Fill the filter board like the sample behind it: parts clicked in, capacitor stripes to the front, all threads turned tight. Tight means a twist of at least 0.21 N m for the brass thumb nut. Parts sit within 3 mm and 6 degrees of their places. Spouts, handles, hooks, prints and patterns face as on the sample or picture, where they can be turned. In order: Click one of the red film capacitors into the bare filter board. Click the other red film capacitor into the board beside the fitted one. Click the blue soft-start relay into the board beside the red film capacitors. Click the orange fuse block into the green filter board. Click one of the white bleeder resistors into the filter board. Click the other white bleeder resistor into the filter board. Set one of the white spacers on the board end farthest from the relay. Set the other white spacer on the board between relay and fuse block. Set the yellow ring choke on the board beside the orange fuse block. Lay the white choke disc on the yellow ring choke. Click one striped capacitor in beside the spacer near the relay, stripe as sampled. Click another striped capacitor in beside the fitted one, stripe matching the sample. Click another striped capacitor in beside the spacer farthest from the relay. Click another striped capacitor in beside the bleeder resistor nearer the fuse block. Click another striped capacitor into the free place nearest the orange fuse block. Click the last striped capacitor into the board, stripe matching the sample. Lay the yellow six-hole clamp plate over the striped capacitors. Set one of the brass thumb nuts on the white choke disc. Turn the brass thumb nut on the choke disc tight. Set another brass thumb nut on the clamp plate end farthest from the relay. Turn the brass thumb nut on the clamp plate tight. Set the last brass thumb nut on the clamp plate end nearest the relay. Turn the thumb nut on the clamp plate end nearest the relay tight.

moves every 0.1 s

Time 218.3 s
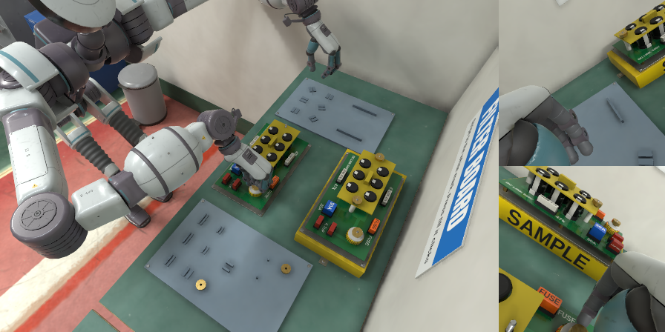C554 R509710383503600498584496445013t520535653i523579655m509556587e397659322 L567683492500600499415501553029t522467653i534418655m509417654e483650601

Rt497498500i504503500
Rt490501500i510500500
Rt485506500i515494500
Rt485509500i514492500
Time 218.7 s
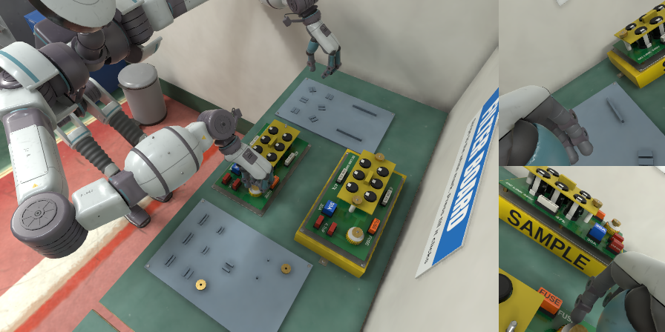C554 R509710383503600498584496445011t508536653i537578655m509556587e397659322 L567683492500600499415501553029t522467653i534418655m509417654e483650601

Rt493510500i507491500
Rt503512499i499489498
Rt511514499i493486496
Rt512513498i493487495
